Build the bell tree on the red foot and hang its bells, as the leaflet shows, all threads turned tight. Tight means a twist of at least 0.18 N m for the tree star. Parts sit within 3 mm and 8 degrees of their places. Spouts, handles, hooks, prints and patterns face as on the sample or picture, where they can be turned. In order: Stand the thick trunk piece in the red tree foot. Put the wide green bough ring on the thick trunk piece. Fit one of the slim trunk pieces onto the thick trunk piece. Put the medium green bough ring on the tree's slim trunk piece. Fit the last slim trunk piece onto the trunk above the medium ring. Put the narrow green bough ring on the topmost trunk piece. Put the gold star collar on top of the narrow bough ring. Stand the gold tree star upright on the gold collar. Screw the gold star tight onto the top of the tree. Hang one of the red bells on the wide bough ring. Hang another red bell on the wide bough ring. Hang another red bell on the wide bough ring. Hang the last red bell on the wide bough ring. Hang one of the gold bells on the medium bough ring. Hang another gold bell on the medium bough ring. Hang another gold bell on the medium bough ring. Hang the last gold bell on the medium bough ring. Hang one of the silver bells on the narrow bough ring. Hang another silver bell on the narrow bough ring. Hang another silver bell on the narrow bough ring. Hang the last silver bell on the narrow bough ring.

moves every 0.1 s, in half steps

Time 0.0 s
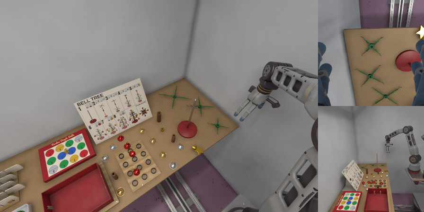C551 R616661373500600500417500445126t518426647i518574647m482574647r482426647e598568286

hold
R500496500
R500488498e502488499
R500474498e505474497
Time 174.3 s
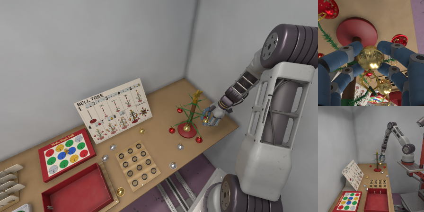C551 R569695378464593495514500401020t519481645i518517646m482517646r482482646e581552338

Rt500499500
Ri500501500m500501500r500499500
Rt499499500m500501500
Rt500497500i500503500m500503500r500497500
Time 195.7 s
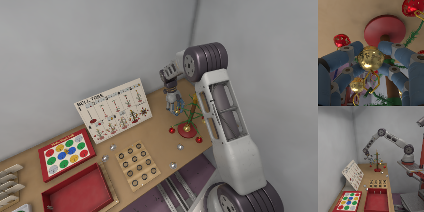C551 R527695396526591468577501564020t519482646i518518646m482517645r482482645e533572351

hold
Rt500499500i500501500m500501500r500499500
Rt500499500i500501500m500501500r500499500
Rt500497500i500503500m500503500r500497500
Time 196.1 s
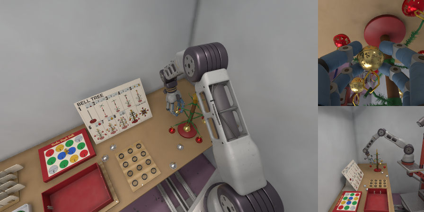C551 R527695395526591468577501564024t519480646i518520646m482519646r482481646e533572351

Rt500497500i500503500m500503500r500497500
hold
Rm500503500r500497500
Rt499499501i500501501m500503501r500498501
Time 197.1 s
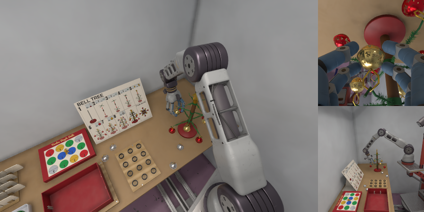C551 R527695396526591468577501564033t518475647i518524647m482524646r482476647e533572351

R490468511
R484450517503498499500
R475444521506494497500
R448462525515480497500t500498500i500502500m500502500r500498500
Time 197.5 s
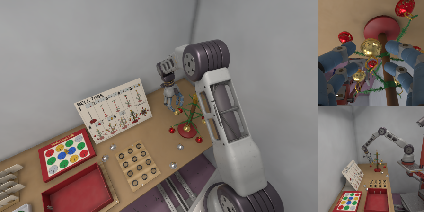C551 R522684400528592472574498567042t518471647i518529647m482529647r482471647e533568349

R423488518524466497500i500502500m500502500r500498500
R424506478518452500500
R443514433506444501500
R474532409494442499500
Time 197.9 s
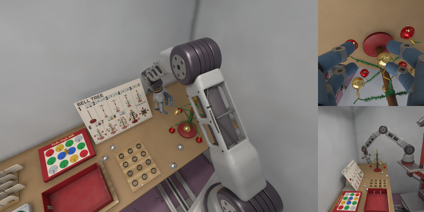C551 R508686393534594492546491588045t518469647i518531647m482531647r482469647e523563340

R498550406487446495500
R516560418486458497500
R519560435488468498500
R519550460492480498500
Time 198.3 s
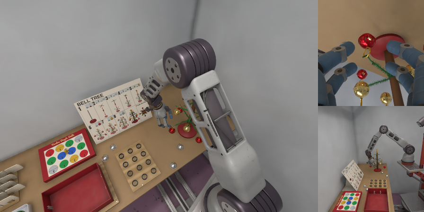C551 R511697378538592494520498598045t518469647i518531647m482531647r482469647e518562336

R513538480496490500500
R509520491
R504508497498500499500
hold
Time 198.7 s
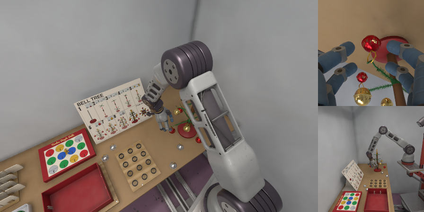C551 R513702375539592494516500599045t518469647i518531647m482531647r482469647e517564337

hold
R507518499
R514538499501500498500
R519550499500500496500
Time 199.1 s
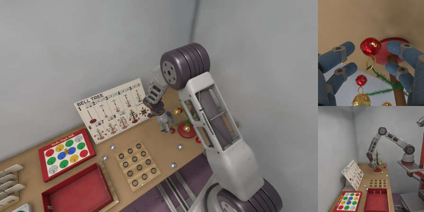C551 R515707375540592494516500599045t518469647i518531647m482531647r482469647e516566339

R517550498t500502500i500498500m500498500r500502500
R519546499t500505500i500494500m500495500r500505500
R517536498t500508500i500491500m500492500r500509500
R510520498t500510500i500493500m500490500r500511500
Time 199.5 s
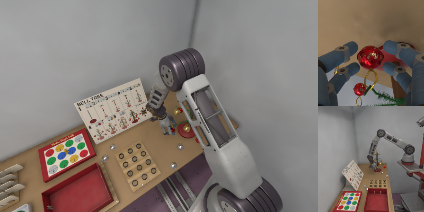C551 R519716375541591494516500599033t518476647i518524647m482525647r482475647e515573344

R503508499t500505500i500495500m500495500r500505500
Rt500504500i500495500m500495500r500504500
Rt500503499i500494499m500496499r500505499
Rt500501500i500499500m500499500r500501500
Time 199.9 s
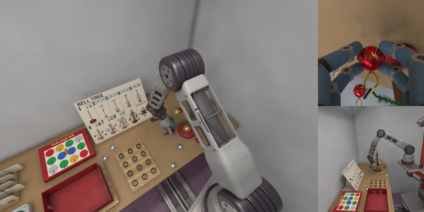C551 R519716375540591494516500599022t518481646i518519647m482520646r482481647e515573344

Rt500501499i500498499m500498499r500502499
Rt500505499i500493498m500493498r500507498
Rt500508497i500487496m500488496r500512496
Rt500509497i500487495m500487495r500513495
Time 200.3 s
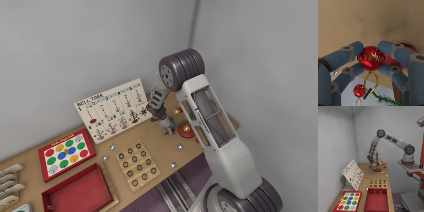C551 R519716375540591494516500599019t519482646i518518646m482518646r482482646e515573344

Ri500489496m500489496r500511496
Rt500506498i500491497m500492497r500509497
R500498500498504499500t500505498i500492497m500493498r500508497
R500496500496510498500
R502498501497514496500
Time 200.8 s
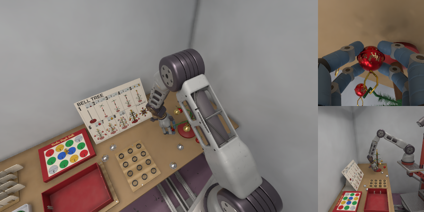C551 R519716375541591491519501598019t519483646i518517646m482517646r482483646e515574344

R503500499497514496500i500491497
R500502500497514496500t499506498i500490497m500491497r500510497
R502502501496512498500t500505499i500492498m500493498r500507498
R502504501498508499500t500502499i500497499m500498499r500503499
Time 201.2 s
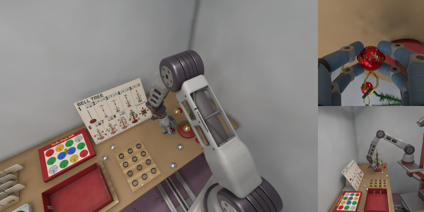C551 R519716375542590486529502596019t519483646i518518646m482517646r482483646e516576346

Rt500499500i500501500m500501500r500499500
hold
Rt500499500i500501500m500501500r500499500
Rt500499500m500501500r500499500
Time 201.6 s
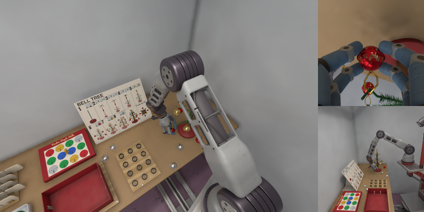C551 R519716374542590485530502595022t519481646i518519646m482519646r482481646e516576346

Rt500497500i500503500m500503500r500497500
Rt500496500i500504500m500504500r500496500
Rt500497500m500503500
hold
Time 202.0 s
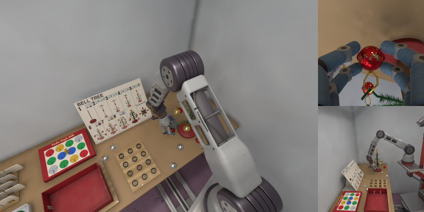C551 R519716374542590485530502595030t519477646i518523646m482523646r482477646e516576346

Rt500499500m500501500
Ri500501500r500499500
Rm500501500
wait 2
R492484502t500495500i500504500m500504500r500496500
R481468506i500505500m500505500r500495500
R464456508501496503500
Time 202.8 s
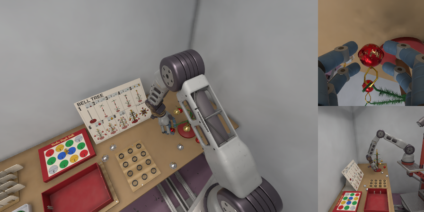C551 R518714375542590485530502595036t519474646i518526647m482526646r482474646e516574345

R456448506503488506500
R470428484506476510500t500497500i500503500m500503500r500497500
R496414460507464513500
R519434431504458509500
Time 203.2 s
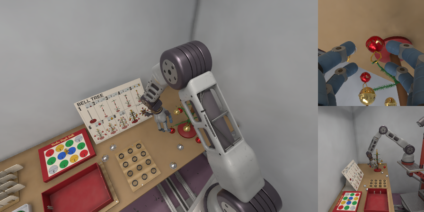C551 R511701374538592493518501598044t519470646i518530647m482530646r482470646e517560334

R532470413500458500500
R545520415499462493500
R555556430501466494500
R552574448501474498500
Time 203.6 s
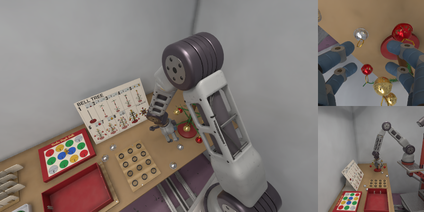C551 R519698357538592505488499599046t519469646i518531647m482531646r482469646e517554326

R545568463500482500500
R529558479500490500500
R518542491
R508522498500498500500
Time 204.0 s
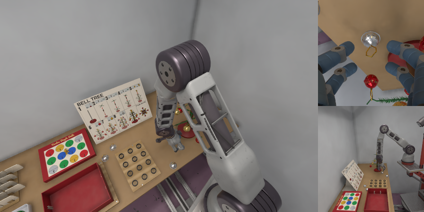C551 R527712350538592510476499597046t519469646i518531647m482531646r482469646e513561332

hold
R500500500
hold
R502504501
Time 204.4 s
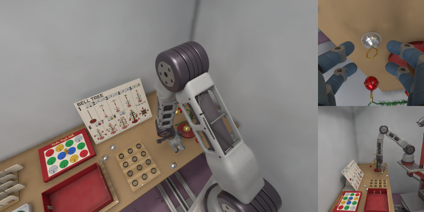C551 R528714350538592510476499597046t519469646i518531647m482531646r482469646e513562333

R505520503
R509540505498500499500
R511550506
R511552506t500501500i500498500m500499500r500501500
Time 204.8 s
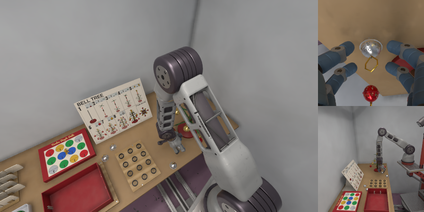C551 R530722351538592509476500597046t519469646i518531647m482531646r482469646e512569338

R512546504t500504500i500495500m500496500r500505500
R510538503t500508500i500492500m500492500r500508500
R505522503499500502500t500510500i500490500m500490500r500511500
Rt500506500i500495500m500496500r500504500
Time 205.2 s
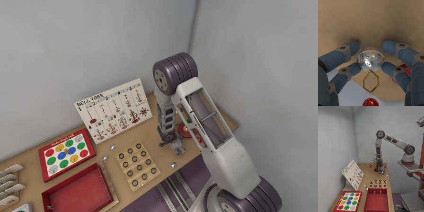C551 R532729352538592509476501597028t519478646i518522647m482523646r482478646e511576343

Rt500504500i500495500m500496500r500504500
Rt499500500i500498500m500499500
Rt500503499i500493498m500493498r500507498
Rt500502500i500499500m500498500r500502500
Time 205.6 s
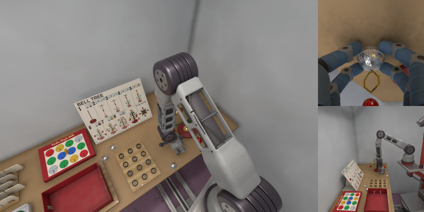C551 R532729352537592509476501597022t519481646i518518646m482520646r482481646e511576343

Rt500500501i500498500
Rt500503499i500494498m500495498r500506498
Rt500506498i500488496m500489497r500512496
Rt500507497i500488495m500489496r500513495
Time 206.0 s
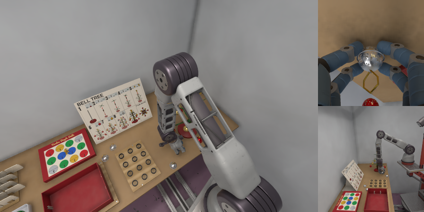C551 R532729352537592509476501597018t519482646i518516646m482518645r482481646e511576343

R501498498t500505498i500491497m500492498r500510497
R504480497500502500500t500503499i500494498m500495498r500508497
R507460495500508500500
R524448481502524501500
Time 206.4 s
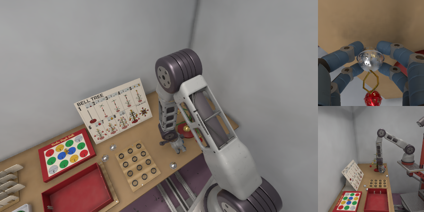C551 R533723351538592507480500598018t519482645i518516645m482518645r482481646e513572341

R541446465502542501500
R552456453502556501500
R554470449502566501500r500509497
R554478449504568500500m500495499r500508498
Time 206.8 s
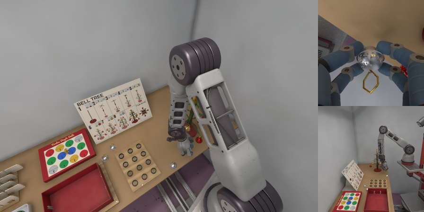C551 R544715341537593493522498597018t519482645i518516645m482518645r482481646e522562339

R553478451505568498500
R547480455505568498500
R544480460505570498500
R543480471506568497500
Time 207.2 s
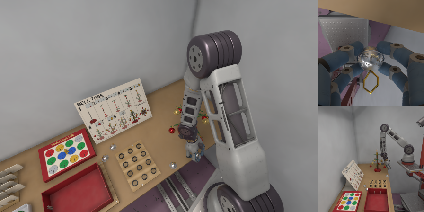C551 R552711332532593482562494578018t519482645i518516645m482518646r482481646e534558340

R543480482508568493500
R542480493509568491500
R544478503511568492500
R547478514511566492500
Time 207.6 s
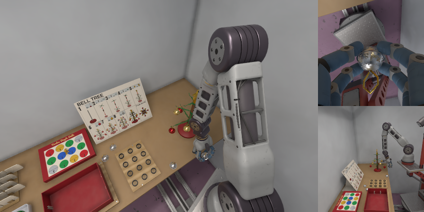C551 R562706330524593473594485532018t519482645i518516645m482518646r482481646e547553340

R549478524510566489500
R551478536511566488500
R554476547512566486500m500494498r500509497
R561474560512566486500
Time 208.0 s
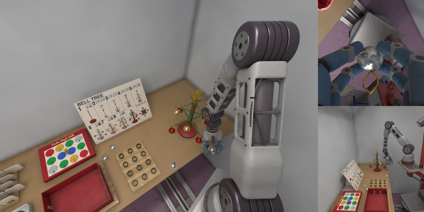C551 R572701337519594471597477489018t519482645i518516645m482518646r482481646e561550337

R566474571512566486500i500492497m500492497r500511496
R571470583512566486500t499505499i500491497m500491497r500512496
R571468592510564485500i500490497m500490497
R564466593510566489500t499505498
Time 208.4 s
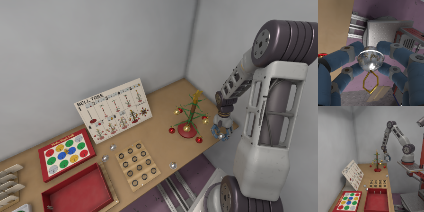C551 R588694357513595470573470438017t518482646i518516646m482517645r482481646e573549336

R550466590510566494500t500505498
R529464586511566501500m500491497
R506462582511566508500
R480458576514564516500
